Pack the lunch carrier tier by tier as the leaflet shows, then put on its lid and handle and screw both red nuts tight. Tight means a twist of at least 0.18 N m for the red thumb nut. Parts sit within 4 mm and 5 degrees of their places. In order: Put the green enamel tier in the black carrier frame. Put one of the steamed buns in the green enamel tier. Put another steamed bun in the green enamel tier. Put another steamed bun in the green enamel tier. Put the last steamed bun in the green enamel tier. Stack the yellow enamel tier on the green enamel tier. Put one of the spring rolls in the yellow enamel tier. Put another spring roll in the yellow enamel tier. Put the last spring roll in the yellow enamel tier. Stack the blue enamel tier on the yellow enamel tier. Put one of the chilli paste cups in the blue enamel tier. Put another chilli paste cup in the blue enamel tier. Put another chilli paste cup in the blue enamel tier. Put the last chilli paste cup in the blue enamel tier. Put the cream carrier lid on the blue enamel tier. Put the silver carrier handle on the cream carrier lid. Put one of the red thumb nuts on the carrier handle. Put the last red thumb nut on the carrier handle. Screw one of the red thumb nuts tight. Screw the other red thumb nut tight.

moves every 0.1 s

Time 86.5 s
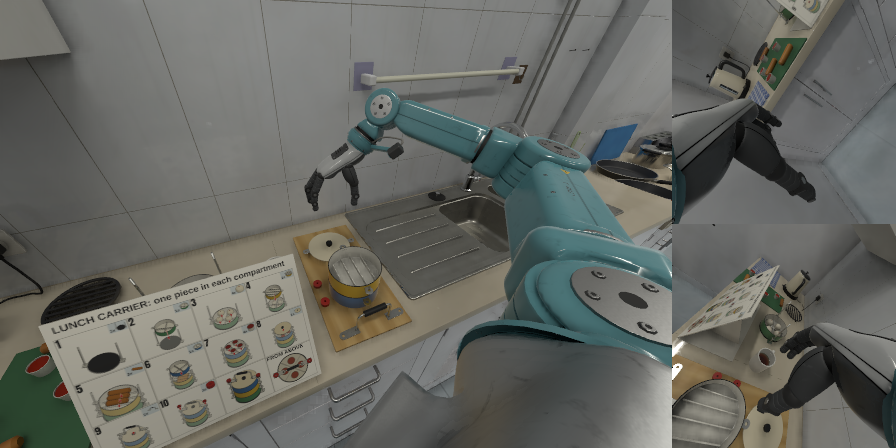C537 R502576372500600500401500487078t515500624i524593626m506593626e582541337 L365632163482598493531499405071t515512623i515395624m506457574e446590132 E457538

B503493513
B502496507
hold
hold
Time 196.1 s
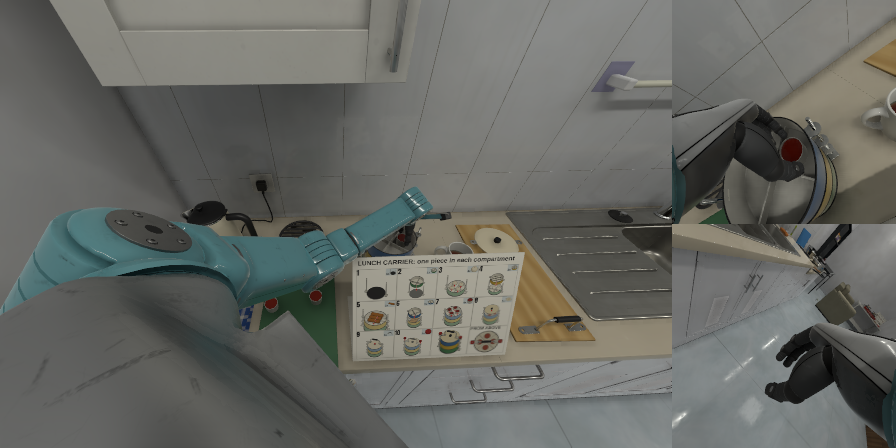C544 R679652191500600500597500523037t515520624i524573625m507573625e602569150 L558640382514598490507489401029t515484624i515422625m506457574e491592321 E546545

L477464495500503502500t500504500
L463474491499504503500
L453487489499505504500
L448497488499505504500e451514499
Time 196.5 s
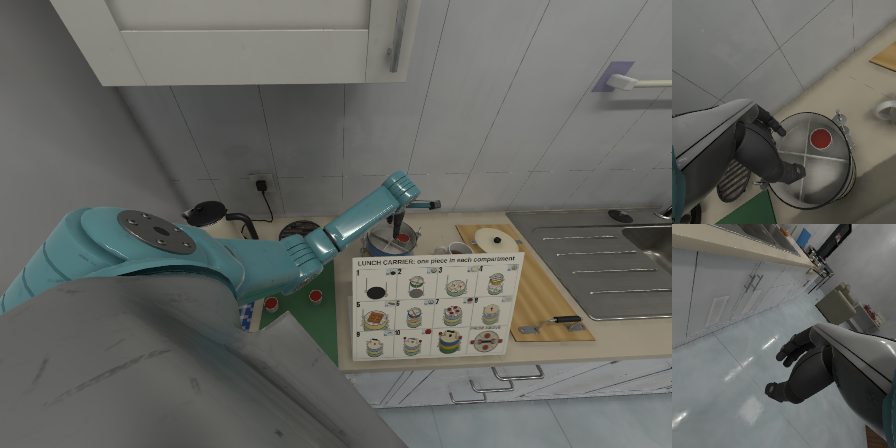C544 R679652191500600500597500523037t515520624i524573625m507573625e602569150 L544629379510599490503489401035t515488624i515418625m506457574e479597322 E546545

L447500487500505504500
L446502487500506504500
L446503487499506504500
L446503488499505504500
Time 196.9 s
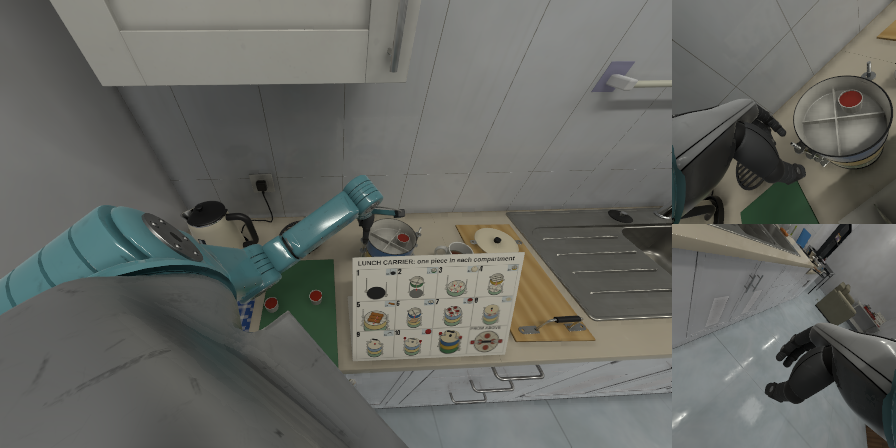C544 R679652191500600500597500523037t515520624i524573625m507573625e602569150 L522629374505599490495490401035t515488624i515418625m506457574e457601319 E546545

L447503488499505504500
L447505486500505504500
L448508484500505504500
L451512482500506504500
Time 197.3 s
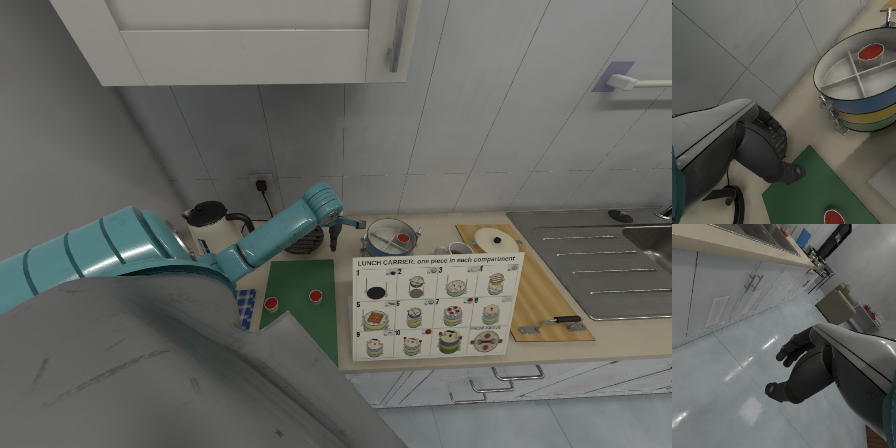C544 R679652191500600500597500523037t515520624i524573625m507573625e602569150 L499631368499599490489490401035t515488624i515418625m506457574e436600313 E546545

L453516480500506505500
L456522477500505504500
L459525475500505504500
L462528473500505504500e465486467
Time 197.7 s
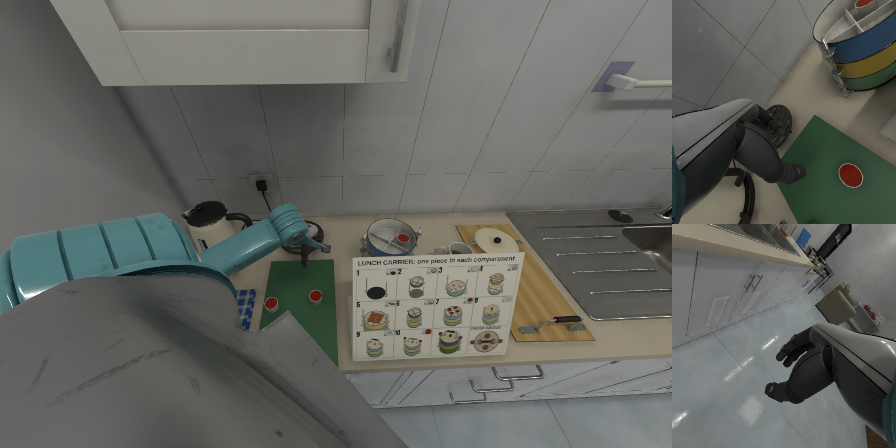C544 R679652191500600500597500523037t515520624i524573625m507573625e602569150 L481640359493599490481489402035t515488624i515418625m506457574e418596301 E546545

L463530473500505504500e469485467
L464531473501505504500e473485466
L464531473501505504500
L466530473501505503500
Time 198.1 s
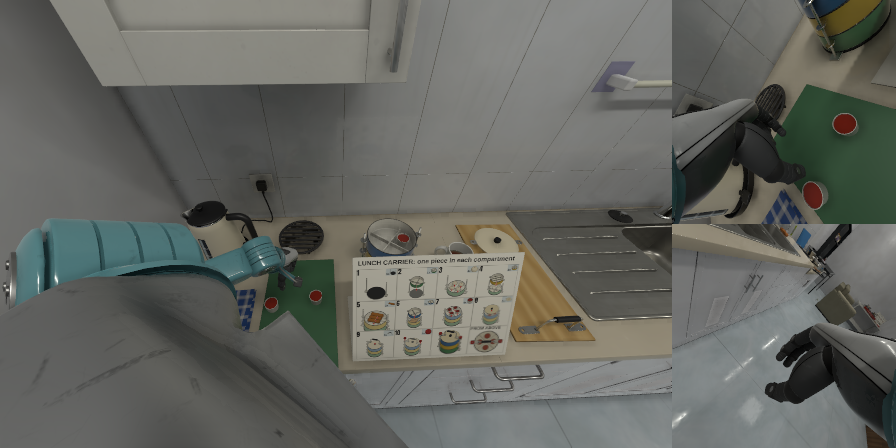C544 R679652191500600500597500523037t515520624i524573625m507573625e602569150 L465652348486599492475489404035t515488624i515418625m506457574e406589287 E546545

L468527475500505503500
L474521481500504503500
L482515487
L491508493500501501500
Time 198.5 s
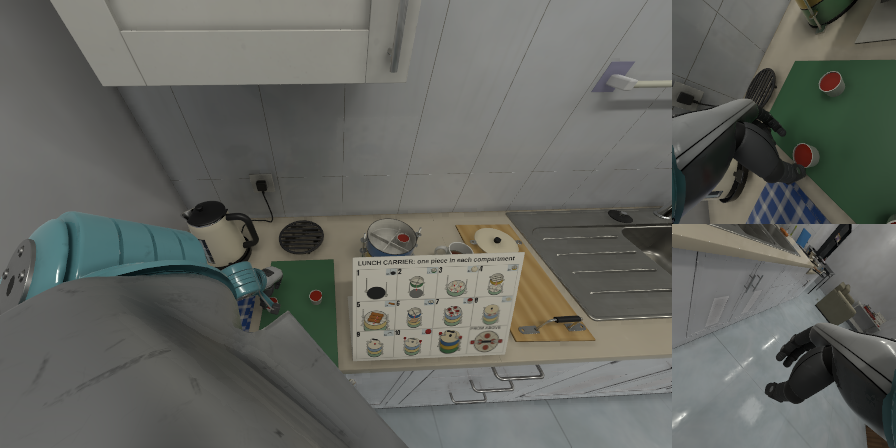C544 R679652191500600500597500523037t515520624i524573625m507573625e602569150 L454661340483598493470488405035t515488624i515418625m506457574e401585278 E546545

hold
hold
hold
L500509500
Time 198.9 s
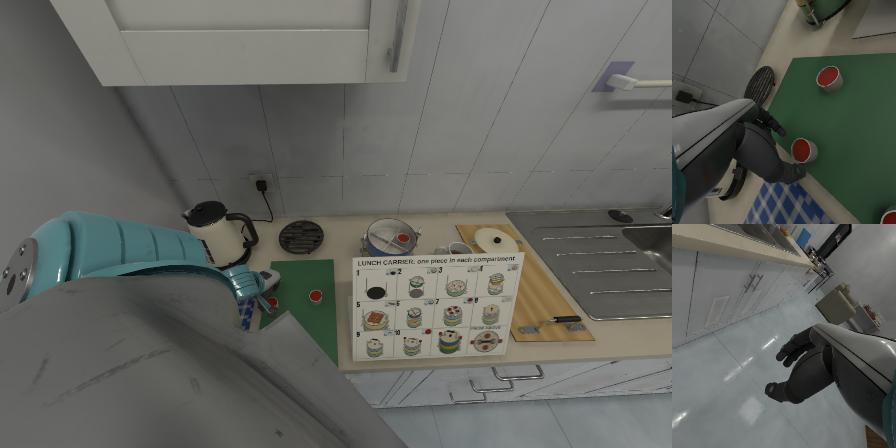C544 R679652191500600500597500523037t515520624i524573625m507573625e602569150 L453662340482598494469488406035t515488624i515418625m506457574e401585277 E546545

L500518500
L500521500
L500518500
L500511500
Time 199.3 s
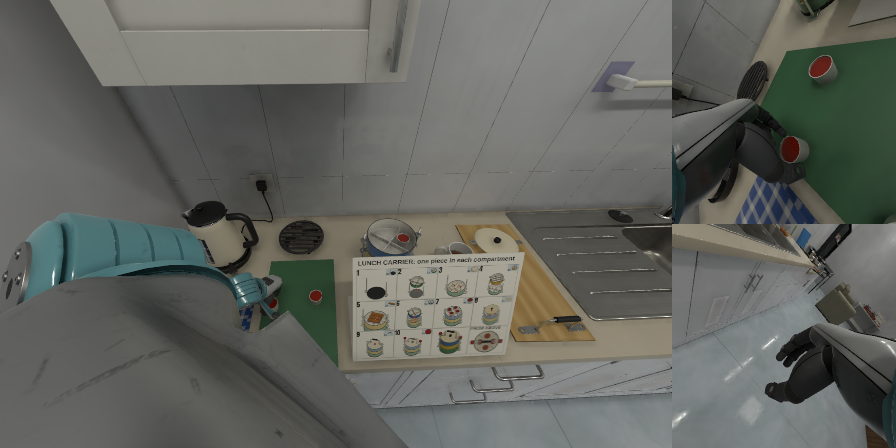C544 R679652191500600500597500523037t515520624i524573625m507573625e602569150 L453670340482598493469488406035t515488624i515418625m506457574e404588276 E546545

hold
hold
Lt500496500i500503500
Lt500494500i500505500
Li500505500
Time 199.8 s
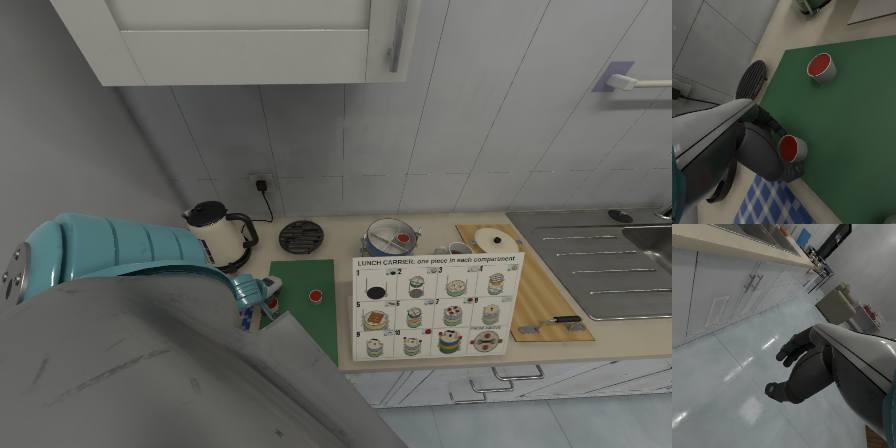C544 R679652191500600500597500523037t515520624i524573625m507573625e602569150 L453670339482598493469488406029t515484624i515421625m506457574e404589276 E546545

Lt500496500i500505500
Lt500496500i500505500
Li500505500
Lt500496500i500505500
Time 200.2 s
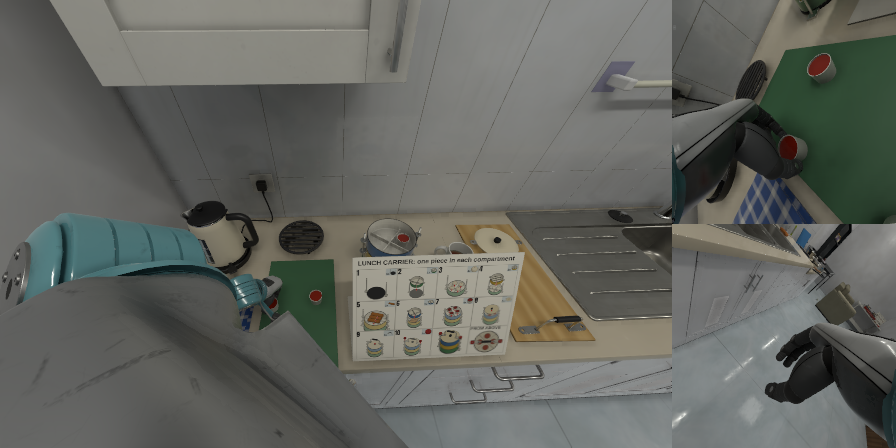C544 R679652191500600500597500523037t515520624i524573625m507573625e602569150 L453670339482598493469488406023t515480625i515427625m506457574e404589276 E546545

Lt500496500i500505500
Lt500498500i500502500
Lt501496499i501504499m500500498
Lt500496499m500500497
Lt500494499i501506499m500500497
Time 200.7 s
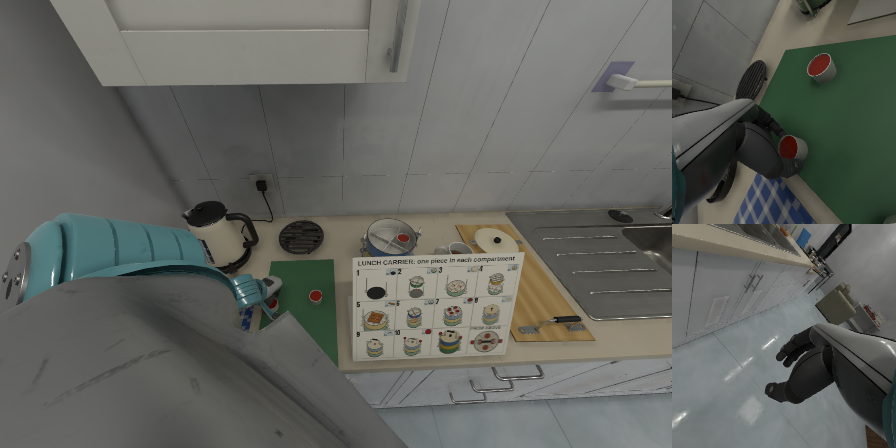C544 R679652191500600500597500523037t515520624i524573625m507573625e602569150 L453670339482598493469488406021t515479624i515428625m506457572e404589276 E546545

Lm500500497
Lm500500497
Lm500500497
hold
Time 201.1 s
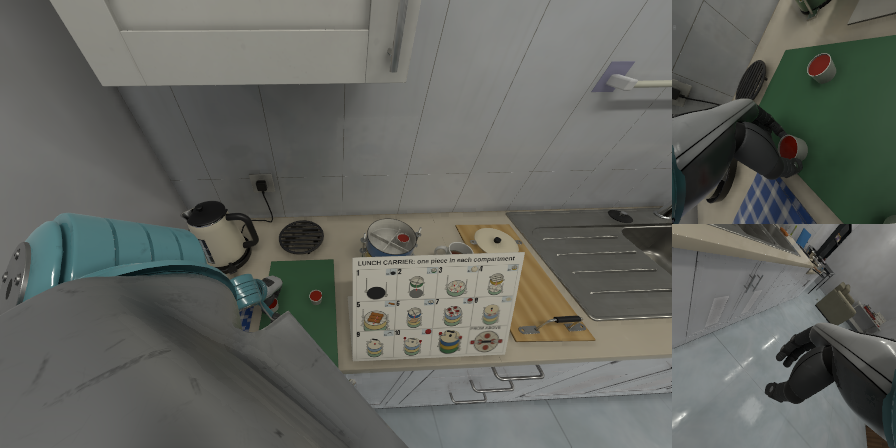C544 R679652191500600500597500523037t515520624i524573625m507573625e602569150 L453670339482598493469488406021t515479624i515428625m506456568e404589276 E546545

L500494500
L500483500
L500469500e488485504
L500457500e484479505
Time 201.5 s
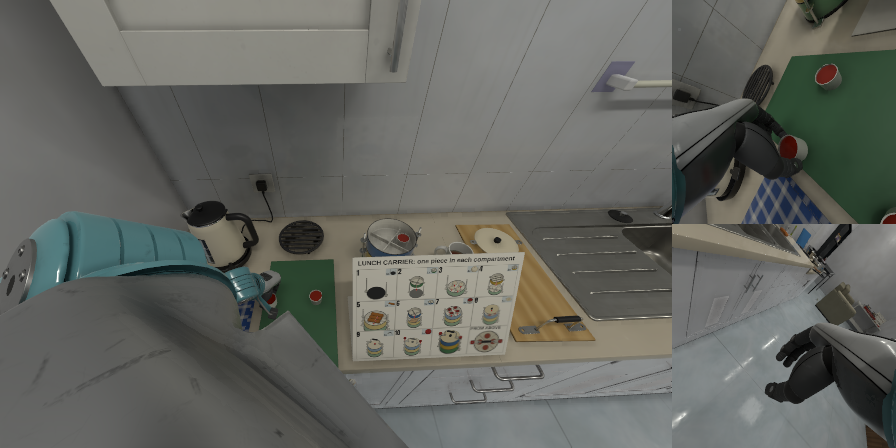C544 R679652191500600500597500523037t515520624i524573625m507573625e602569150 L453661340482598494469488406021t515479624i515428625m507457567e402585277 E546545

L504450502500499500500e486480508
L510450506500497500500e492488513
L521459514500494500500e504504524
L533472523500491500500
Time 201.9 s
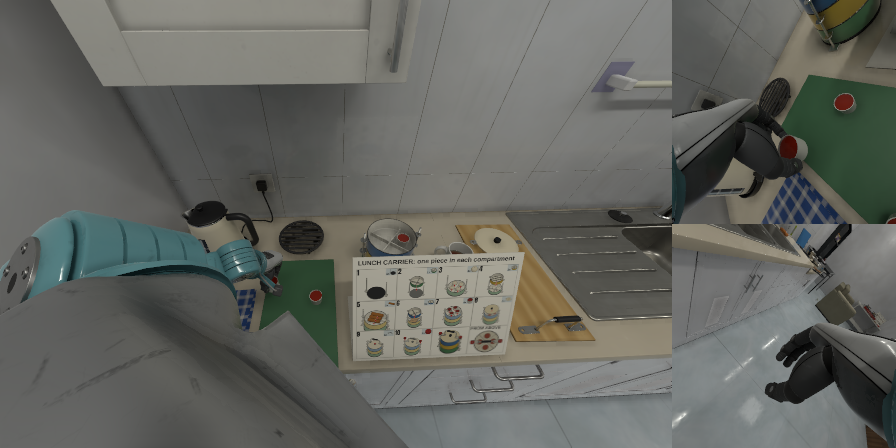C544 R679652191500600500597500523037t515520624i524573625m507573625e602569151 L459643343483598493475489404021t515479624i515428625m507457567e399581282 E546545

L542482529500488500500
L545485531500487500500
L545485530500487500500
L545485530500488500500
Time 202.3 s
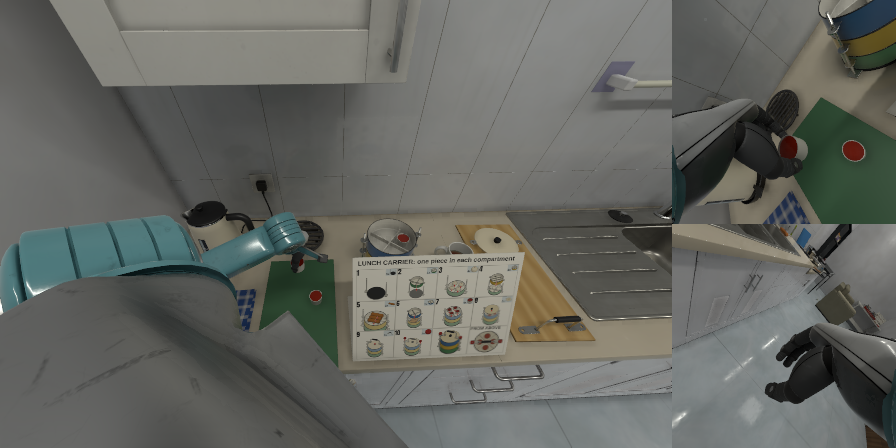C544 R679652191500600499597500523037t515520624i524573625m507573625e602569150 L478637355484598490493489401021t515479624i515428625m507457567e416595300 E546545

L545485530500488500500
L545485530500487500500
L546486529500487500500
L548485527500488500500
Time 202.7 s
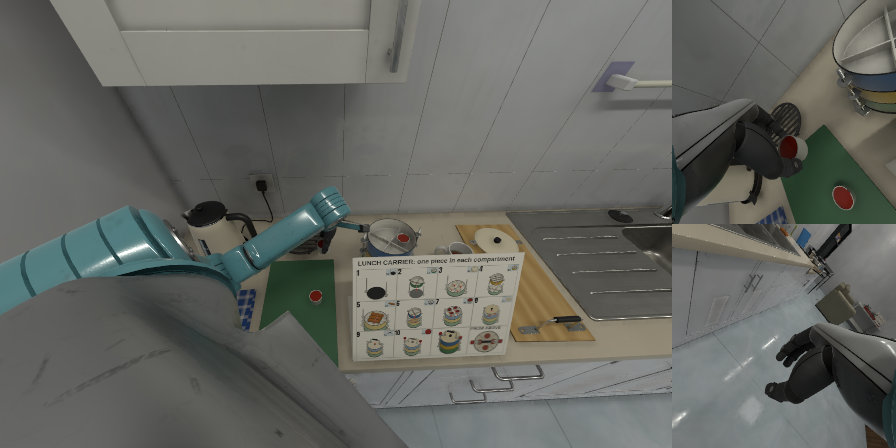C544 R679652191500600499597500523037t515520624i524573625m507573625e602569150 L497631367486598486511488401021t515479624i515428625m507457567e441601315 E546545

L549485524500488500500
L550485521501487499500e560491522
L551487518501487499500
L552487515501488499500
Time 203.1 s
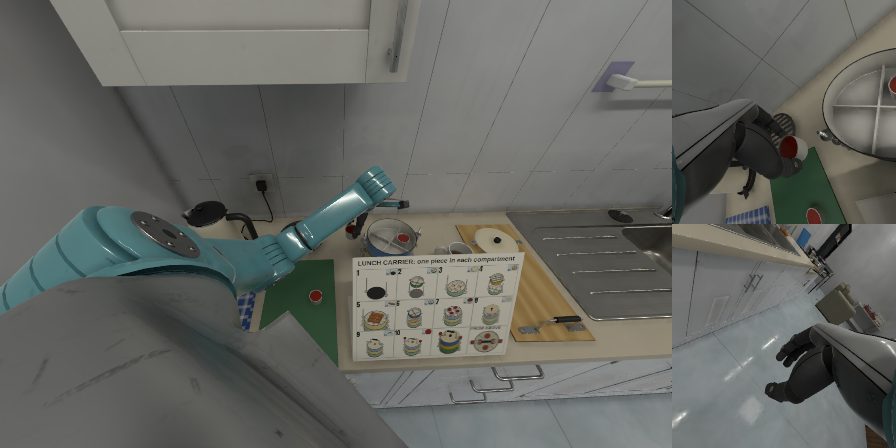C544 R679652191500600499597500523037t515520624i524573625m507573625e602569150 L518625375489598484529488405021t515479624i515428625m507457567e467598324 E546545

L552489512500488500500
L550493510500489500500
L539505508501491500500
L522522504501495499500t501495499
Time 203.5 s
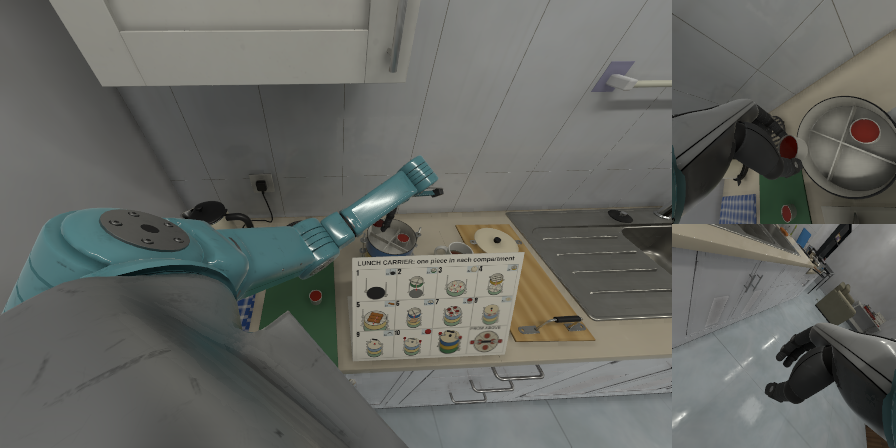C544 R679652191500600499597500523037t515520624i524573625m507573625e601569150 L536625379491598483543488411021t515479624i515428625m507457567e489589326 E546545

L508535502
L501539501
L499536500
L499530499
